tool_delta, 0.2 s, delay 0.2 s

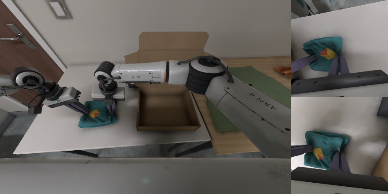R -186 476 254, -20 98 -2, 97 20 14, 6. L -319 469 239, 22 98 3, -97 22 -14, 8. Base. Head 0 54. Camera 491, 0 81 58, 100 0 0

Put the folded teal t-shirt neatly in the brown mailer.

R500496502500499500494 L501497501500500500499 E499499
